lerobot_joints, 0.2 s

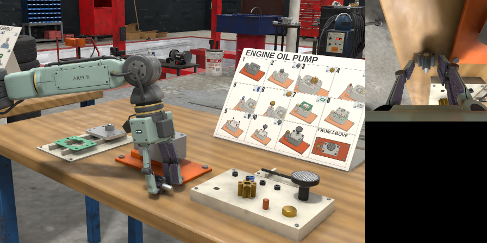R joints -78 85 82 116 -95 -87 26, 662 101 30, 10 -21 -97, 90 44 0, 54. Torso joints 618. Base. Camera 334 -716 420, 40 87 -28, 91 -41 1
{"j1.pos": -77.8, "j2.pos": 84.9, "j3.pos": 81.8, "j4.pos": 116.2, "j5.pos": -95.0, "j6.pos": -87.5, "j7.pos": 25.8, "grip.pos": 45, "t1.pos": 618.0, "forward.pos": 0.0, "left.pos": 0.0, "turn_left.pos": 0.0}

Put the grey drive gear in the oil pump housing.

{"j1.pos": -83.0, "j2.pos": 82.3, "j3.pos": 81.2, "j4.pos": 116.5, "j5.pos": -96.8, "j6.pos": -85.3, "j7.pos": 30.3, "grip.pos": 45, "t1.pos": 616.4, "forward.pos": 0.1, "left.pos": 0.0, "turn_left.pos": 0.0}
